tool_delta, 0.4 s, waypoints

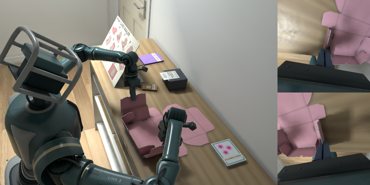R 143 874 758, -8 98 20, 41 21 -89, 2. L 3 875 1066, 9 98 -18, 40 -21 -89, 2. Base. Camera 989, 2 62 79, 100 -4 0

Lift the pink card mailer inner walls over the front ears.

R500505494502500500531 L501495493497499500531 B500500500
